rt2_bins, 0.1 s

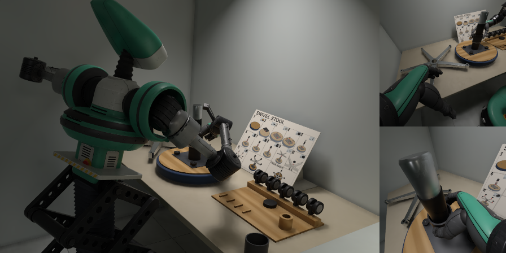R 573 53 170, -25 70 -67, 94 35 1, 61, tips 15 9 124, 24 84 126, 6 85 126, -10 43 56, -22 42 51. L 371 524 229, -15 -46 -88, -96 29 0, 96, tips 15 12 123, 21 -106 124, 4 -106 125, -12 -107 122, -28 -104 102. Base. Camera -778 -1106 761, 71 64 -29, 68 -73 5

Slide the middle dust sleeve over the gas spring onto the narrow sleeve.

0 128 128 127 128 128 128 132 128 128 128 128 128 128 128 128 128 128 128 128 128 128 128 128 128 128 128 128 128 0 128 128 128 128 128 128 128 128 128 128 128 128 128 128 128 128 128 128
